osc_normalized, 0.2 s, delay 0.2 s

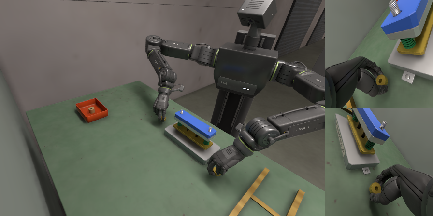R 463 -250 873, -1 0 -100, 96 28 -1, 25, tips 13 18 104, 20 56 105, 5 55 106, -8 34 50, -18 33 45. L 617 62 872, 0 0 -100, -69 72 0, 25, tips 13 -18 105, 20 -55 105, 5 -56 106, -8 -33 51, -18 -33 45. Camera 1062 68 1368, -74 -40 -54, -51 86 7

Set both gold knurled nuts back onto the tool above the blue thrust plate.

[0.037, 0.105, 0.271, -0.010, -0.010, 0.192, 0.75, -0.005, 0.019, -0.004, 0.000, 0.000, 0.000, 0.001, -0.007, -0.006, -0.003, 0.006, -0.001, 0.000, 0.000, 0.000, -0.080, -0.070, 0.277, 0.002, 0.002, 0.111, 0.76, 0.000, 0.000, 0.000, 0.000, 0.000, 0.000, 0.000, 0.000, 0.000, 0.000, -0.006, -0.005, 0.000, 0.000, 0.000]
